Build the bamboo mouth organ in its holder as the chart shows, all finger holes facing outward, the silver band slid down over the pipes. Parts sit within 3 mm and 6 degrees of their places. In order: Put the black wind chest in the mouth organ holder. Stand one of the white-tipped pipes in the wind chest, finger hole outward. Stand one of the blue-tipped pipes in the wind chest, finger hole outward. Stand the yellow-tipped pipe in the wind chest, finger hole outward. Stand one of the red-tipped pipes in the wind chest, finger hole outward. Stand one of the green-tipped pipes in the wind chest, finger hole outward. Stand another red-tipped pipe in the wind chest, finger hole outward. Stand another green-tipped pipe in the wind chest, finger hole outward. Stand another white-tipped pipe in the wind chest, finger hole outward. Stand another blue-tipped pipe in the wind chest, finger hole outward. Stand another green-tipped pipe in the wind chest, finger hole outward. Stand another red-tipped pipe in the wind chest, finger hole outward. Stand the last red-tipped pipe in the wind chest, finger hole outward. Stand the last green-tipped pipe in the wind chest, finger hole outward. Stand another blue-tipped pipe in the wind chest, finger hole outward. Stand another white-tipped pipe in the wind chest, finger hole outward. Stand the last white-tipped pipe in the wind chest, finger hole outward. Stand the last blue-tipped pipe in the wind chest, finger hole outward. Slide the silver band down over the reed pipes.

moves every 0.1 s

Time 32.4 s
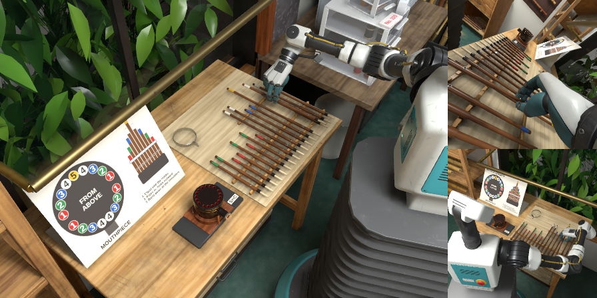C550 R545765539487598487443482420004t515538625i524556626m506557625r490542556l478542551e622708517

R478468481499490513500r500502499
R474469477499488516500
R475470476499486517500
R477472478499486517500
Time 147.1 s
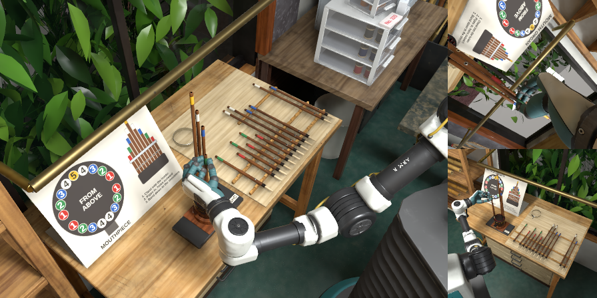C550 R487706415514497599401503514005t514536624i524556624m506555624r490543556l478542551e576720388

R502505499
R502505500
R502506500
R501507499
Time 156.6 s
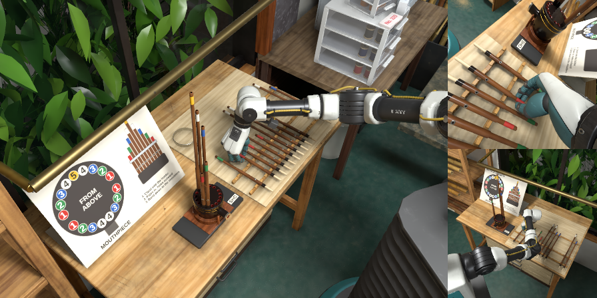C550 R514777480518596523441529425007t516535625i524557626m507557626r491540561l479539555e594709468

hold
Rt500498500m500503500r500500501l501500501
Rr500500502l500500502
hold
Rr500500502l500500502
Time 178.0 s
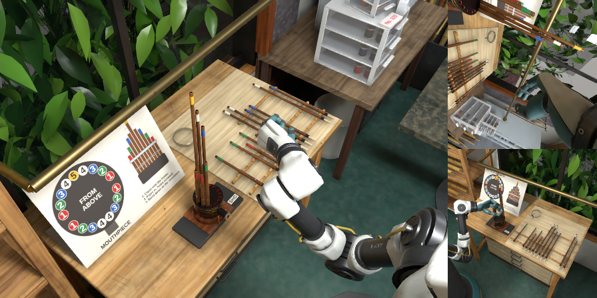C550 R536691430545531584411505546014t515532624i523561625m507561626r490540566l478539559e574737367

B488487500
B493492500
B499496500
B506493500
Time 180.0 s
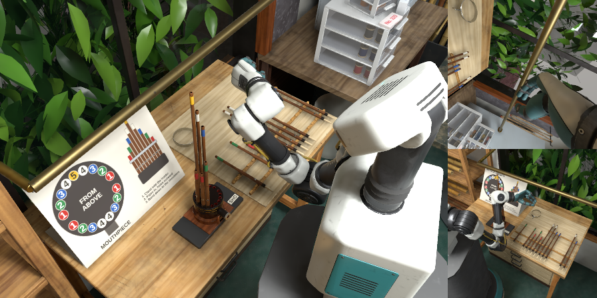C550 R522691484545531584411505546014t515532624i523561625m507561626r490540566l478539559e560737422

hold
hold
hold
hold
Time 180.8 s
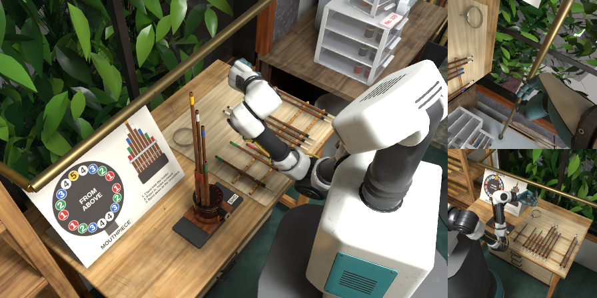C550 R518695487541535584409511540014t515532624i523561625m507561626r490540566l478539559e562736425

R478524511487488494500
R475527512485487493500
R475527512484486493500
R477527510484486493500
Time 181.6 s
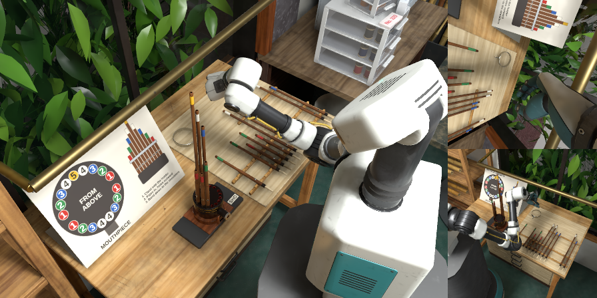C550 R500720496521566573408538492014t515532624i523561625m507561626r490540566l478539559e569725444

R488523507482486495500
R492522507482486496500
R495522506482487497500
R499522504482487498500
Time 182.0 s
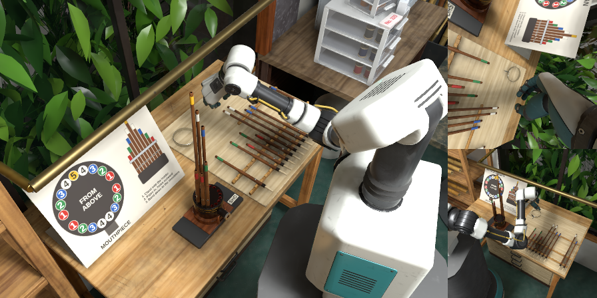C550 R496731499513581557415539464014t515532624i523561625m507561626r490540566l478539559e573717453

R502521503481488499500
R506521502481488499500
R509521501481488500500
R512523499481488501500
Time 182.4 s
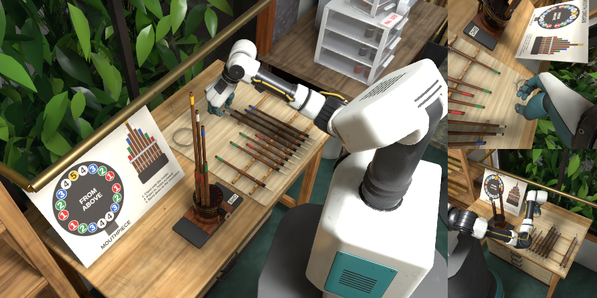C550 R499741499507594534424527441014t515532624i523561625m507561626r490540566l478539559e577710458

R514524497481488502500
R516526494481489503500
R518528492481490503500
R517532488483491503500
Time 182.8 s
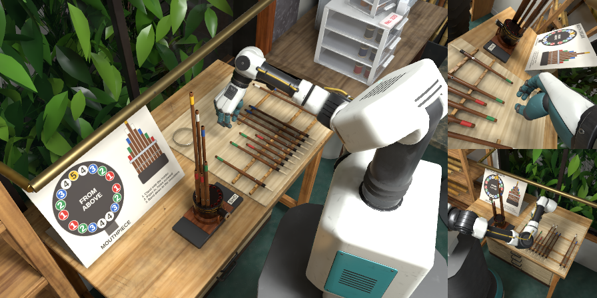C550 R506754496499600507434505425014t515532624i523561625m507561626r490540566l478539559e578707460

R515533487485492504500
R509527490491495502500
R503518496
R500510498
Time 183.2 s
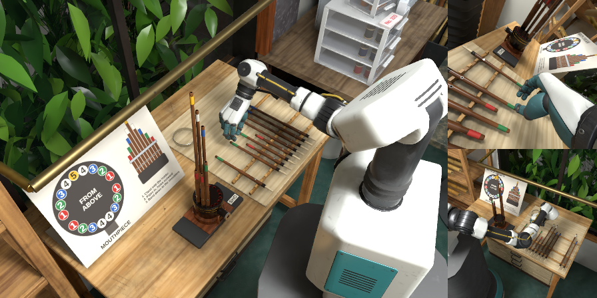C550 R508764493497600496439495421014t515532624i523561625m507561626r490540566l478539559e576710458

R500505498500500500500
hold
hold
hold
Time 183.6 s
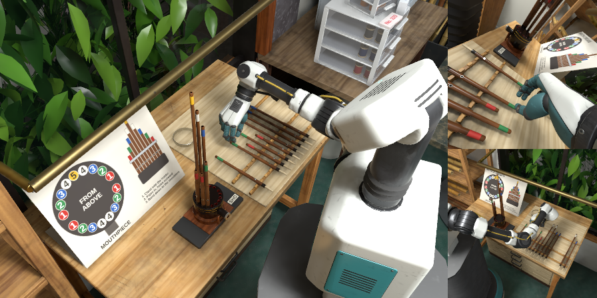C550 R508766492497600496439495421014t515532624i523561625m507561626r490540566l478539559e575711457

R501505500
R502512501
R502515500
R502515500
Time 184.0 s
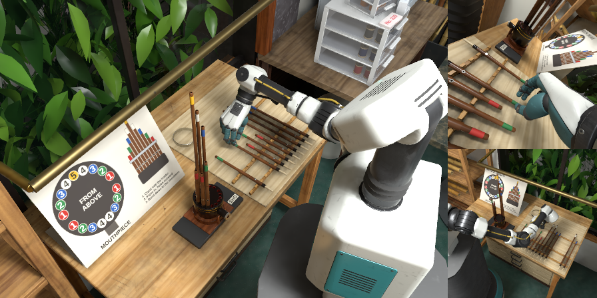C550 R509772493497600496439495421014t515532624i523561625m507561626r490540566l478539559e573712456

R501514498
R500511498
R500506498
R500502499
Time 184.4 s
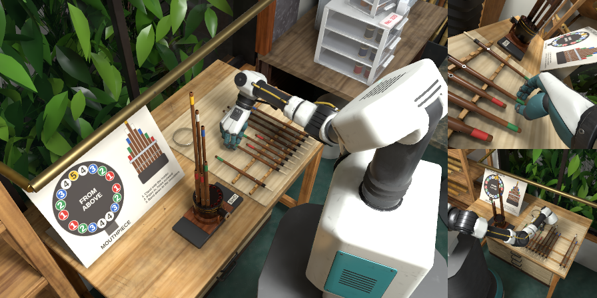C550 R509777493497600496439494421014t515532624i523561625m507561626r490540566l478539559e570714455

hold
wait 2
Rt500504500i500495500m500494500
hold
Rt500504500i500494500m500494500
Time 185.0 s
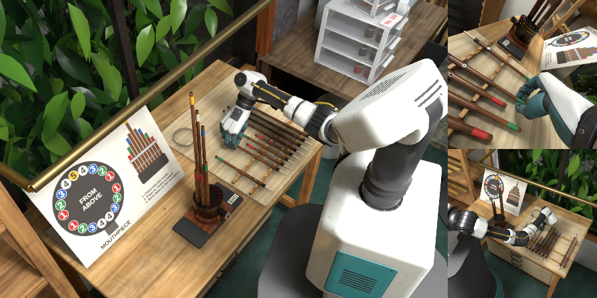C550 R509777493497600496439495421008t515535624i523558626m507557626r490540566l478539559e570714455

Ri500494500m500494500
Rt500501500i500497500m500498499
Rt500507498i500498499m499497498r500500499
Rt501512496i499496498m499496497r500500497l501501498
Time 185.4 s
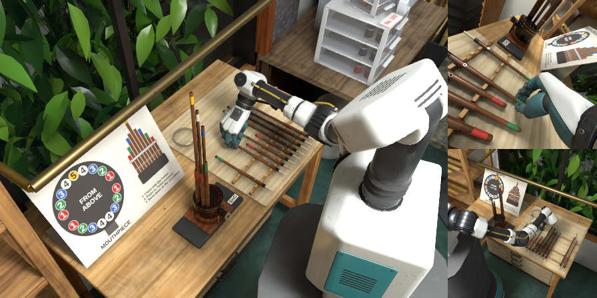C550 R509777493497600496439495421006t515534625i524555626m507555626r490540566l478539559e570714455

Rt501516495i499494497m499494497
Rt501514495r500500497l501501497
Rt501514495i498493497m500493497r500500497
Rl500500498
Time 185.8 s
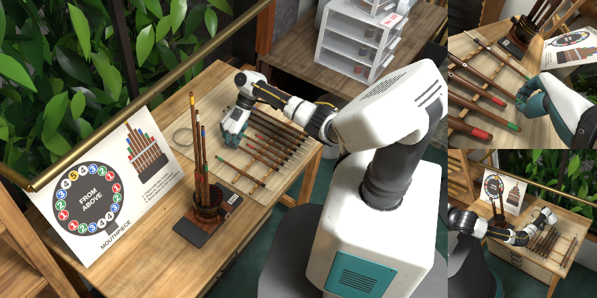C550 R509777493497600496439495421004t515536624i524555625m507555626r490540562l479540556e570714455

Rr500500497l500500498
hold
R501492498r500501497l500501498
R501482498
R502474498501499499500r500501498l500501498
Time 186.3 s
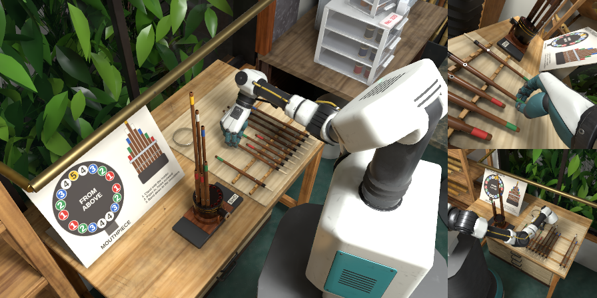C550 R509774493497600496439495421004t515536624i523555625m507555626r490541558l478541553e572713456

R505473496502498498500
R511476492504495496500r500501498l500501498
R520481486507491493500
R525484480510489492500
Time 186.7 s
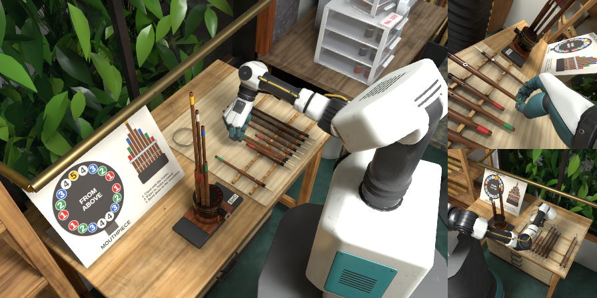C550 R514764491503600503445504417004t515536624i523555625m507555626r490542556l478542551e581710458

R527487475512488491500
R527487474512488491500
R526488476511489491500
R520490480509491492500
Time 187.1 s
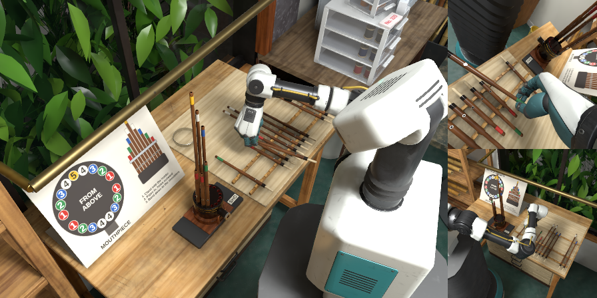C550 R525759481513597522461525411004t515536624i523555625m507555626r490542556l478542551e596701460

R513493483507493495500
R506495488504496497500
R502497494
hold
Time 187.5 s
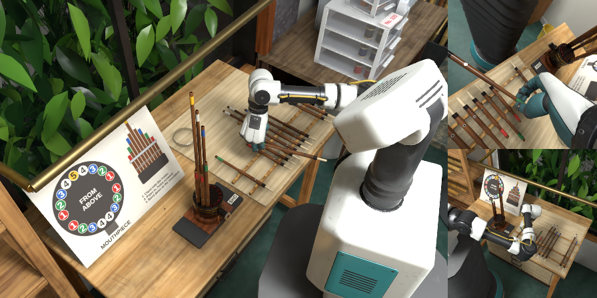C550 R529758477517594530469534411004t515536624i523555625m507555626r490542556l478542551e600697461

R500499499
hold
hold
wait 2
R499499500
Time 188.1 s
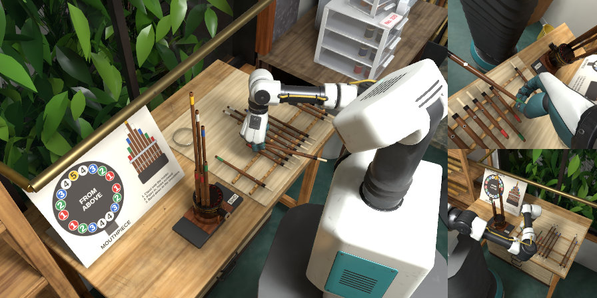C550 R530758477517594529469533411004t515536624i523555625m507555626r490542556l478542551e600697461

hold
R499499500
hold
hold
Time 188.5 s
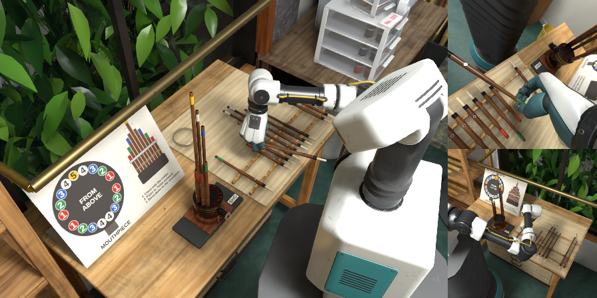C550 R529758477517594529469533411004t515536624i523555625m507555626r490542556l478542551e600698461

hold
B500506498
B499517495
B498529492
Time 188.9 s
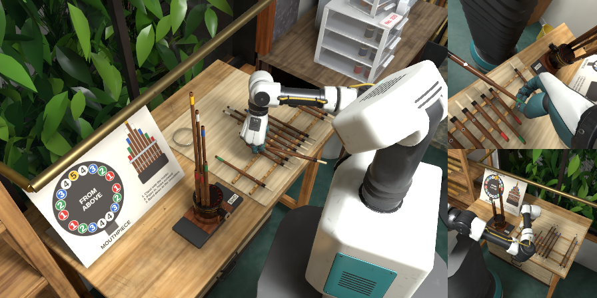C550 R529758474517594528468533411004t515536624i523555625m507555626r490542556l478542551e600698458

B497539490
B496549487
B496556485
B496560483
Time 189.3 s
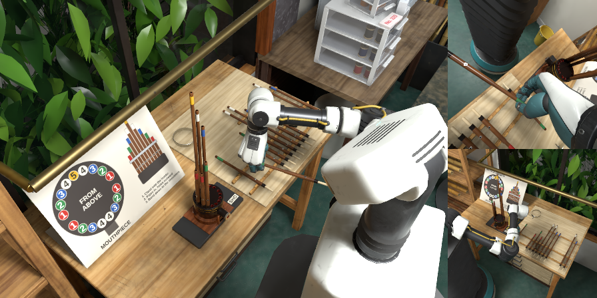C550 R527758453518594528464533413004t515536624i523555625m507555626r490542556l478542551e598698437

B496563482
B496564483
B496563483
B496557484
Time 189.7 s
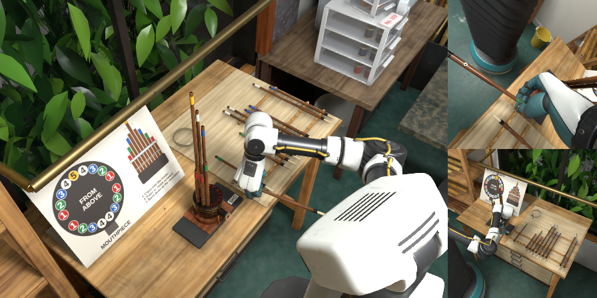C550 R524758429520594527460533415004t515536624i523555625m507555626r490542556l478542551e594698410

B496551486
B496543488
B497532491
B499521494
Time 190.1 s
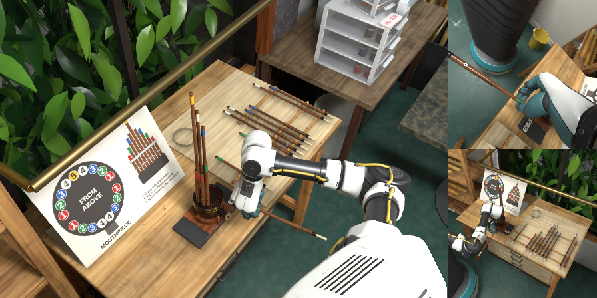C550 R522758414521594527457533416004t515536624i523555625m507555626r490542556l478542551e590698390

B500509498
hold
hold
hold
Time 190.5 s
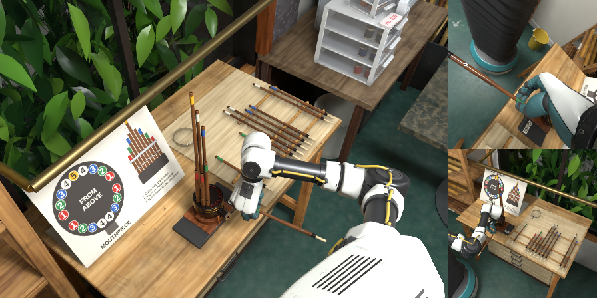C550 R522758415521594526457533416004t515536624i523555625m507555626r490542556l478542551e589698388

hold
hold
hold
hold
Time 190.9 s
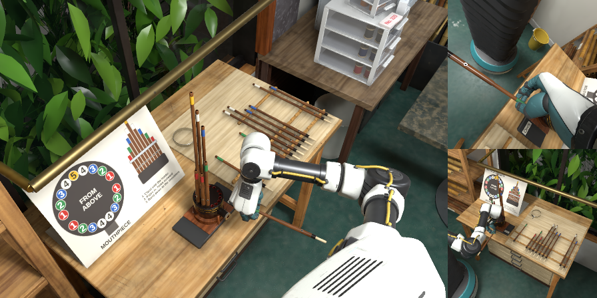C550 R521758413521594527457533416004t515536624i523555625m507555626r490542556l478542551e589698388

hold
R490498489502502501500
R479497477503504503500
R467494465505507505500
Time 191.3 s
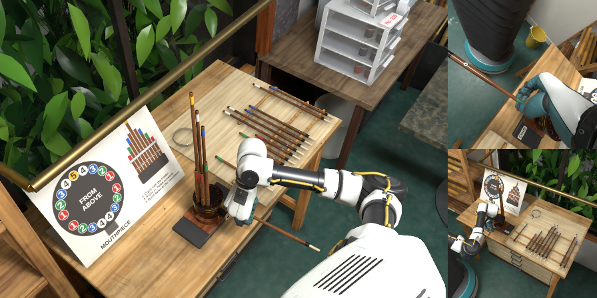C550 R516757408519594529453534419004t515536624i523555625m507555626r490542556l478542551e588702386

R459490460506510508500
R451483464507513511500
R447476473506516513500
R446471485505518513500
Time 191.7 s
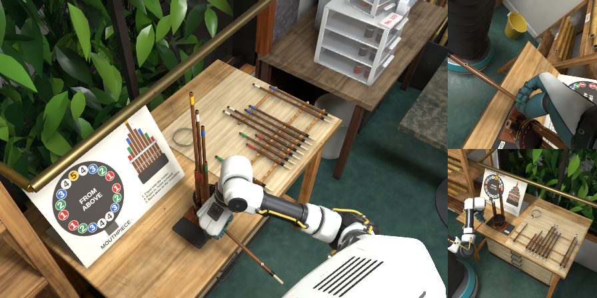C550 R495750395510594534432531434004t515536624i523555625m507555626r490542556l478542551e576723373

R446469495505519513500
R448467505504520511500
R449466513504521509500
R454467522504522507500
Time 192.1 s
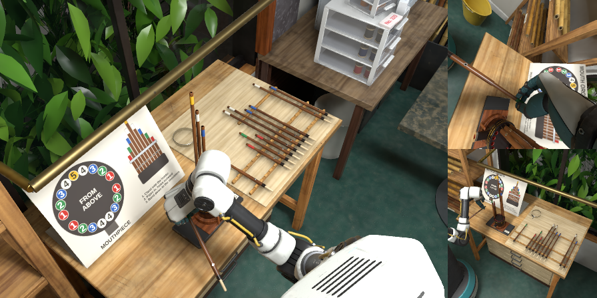C550 R473736398506593536411522459004t515536624i523555625m507555626r490542556l478542551e545734361

R459468529505522504500
R468471533507522500500
R475474533509522497500
R482477529510521495500
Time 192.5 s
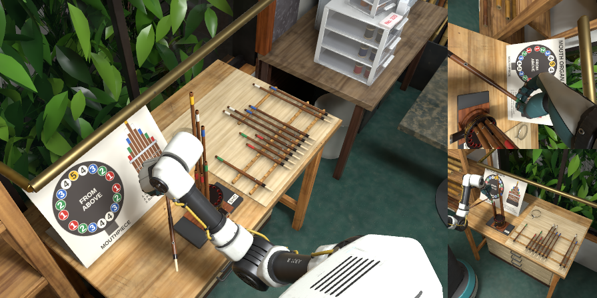C550 R460725412519589540403524492004t515536624i523555625m507555626r490542556l478542551e519727358

R487480525510521493500
R491482520511520492500
R493484516512519491500
R494484513513519490500
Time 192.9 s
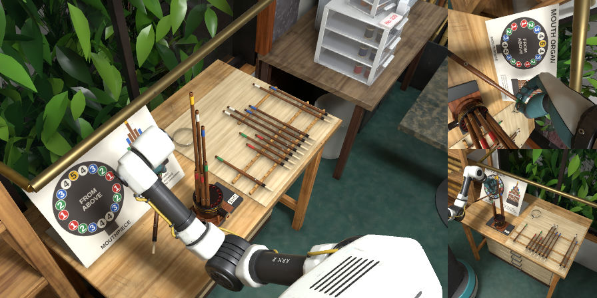C550 R457717420541580544409534524004t515536624i523555625m507555626r490542556l478542551e504718354

R495485511513518490500
R497486509514517489500
R498487507514516489500
R498487504514516489500
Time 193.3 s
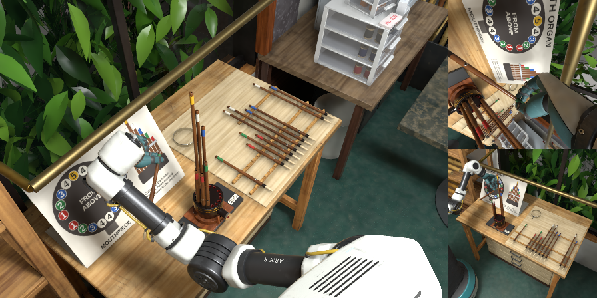C550 R456711424563563544424539552004t515536624i523555625m507555626r490542556l478542551e495711351

R499487502515516489500
R500488499515515488500
R500488498515514489500
R501489497516514489500
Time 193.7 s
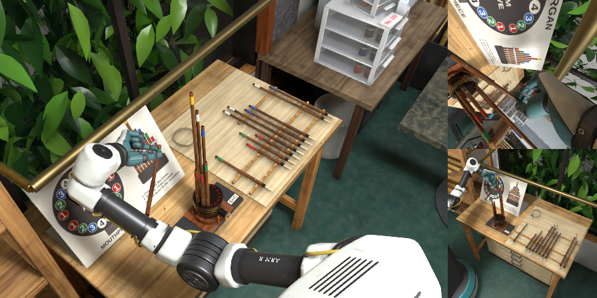C550 R456706423582542539445536575004t515536624i523555625m507555626r490542556l478542551e490705349

R503489496517514489500
R505490495517513489500
R506490494517512489500
R508491492517511489500
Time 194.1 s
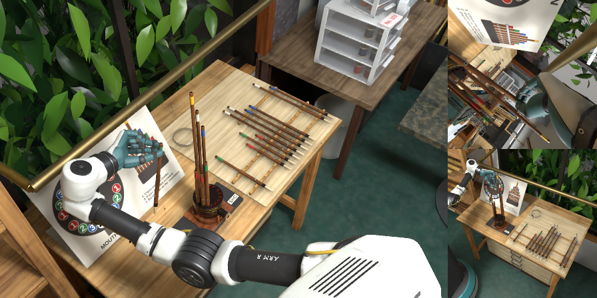C550 R458702422592522532463524590004t515536624i523555625m507555626r490542556l478542551e488702349

R509491490517511489500
R512492490517510490500
R514494492516508492500
R514499495511506494500
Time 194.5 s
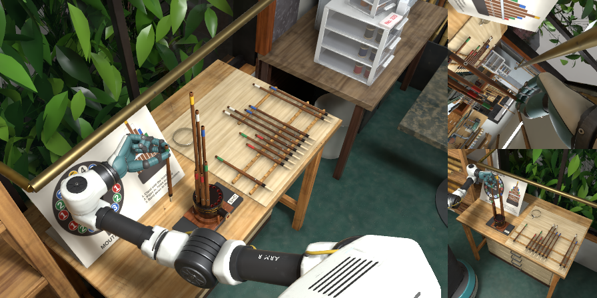C550 R463698418598502521479505598004t515536624i523555625m507555626r490542556l478542551e489703350

R512502498505503497500
R508502499502501499500
R505501499501501499500
hold
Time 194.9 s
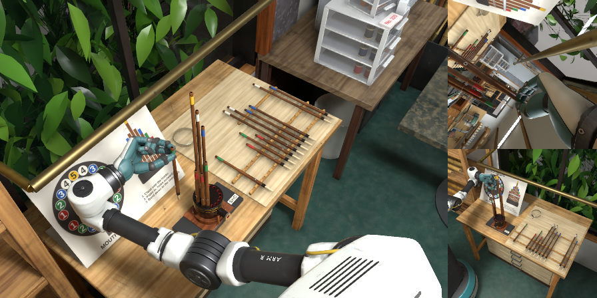C550 R466700418598498518482500598004t515536624i523555625m507555626r490542556l478542551e491706350

hold
hold
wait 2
R502498498i499493498m499492497r499501500
hold
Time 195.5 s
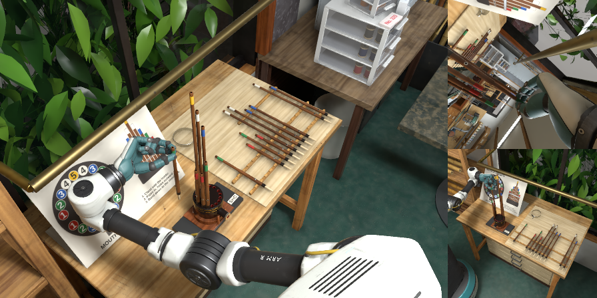C550 R467700418598498518482500598004t516536624i524556626m507555626r490542556l478542551e491706350

R501498498
hold
hold
R507500502500499500500
R514503507499499499500
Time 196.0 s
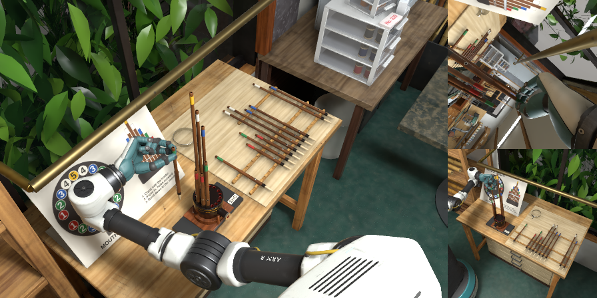C550 R467700418598498518482500598004t515536624i524555626m507555626r490543556l478542551e492708350

R517505510498499498500
R517504509498499499500
R515504504
R513504500
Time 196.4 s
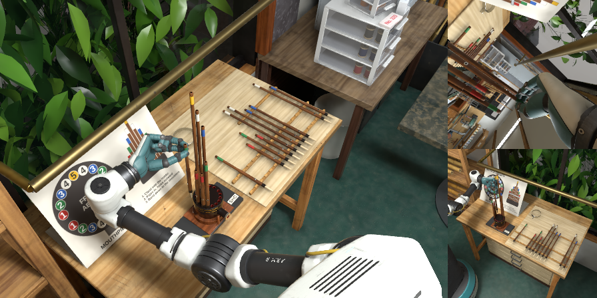C550 R474702422598497519481503598004t516536624i524555626m507555626r490543556l478542551e498713352

R508502498500500499500
R505501498
hold
hold
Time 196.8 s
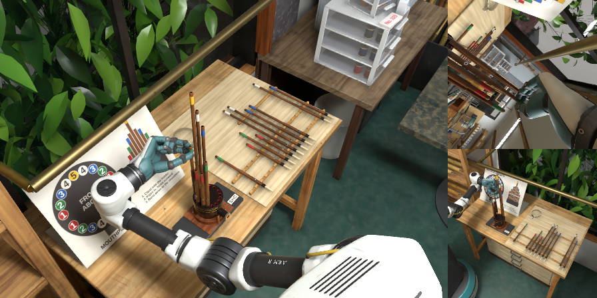C550 R477704422598496520481503598004t516536624i524555626m507555626r490543556l478542551e500716351

hold
R501499498
R502501499
R502502499
R501502499
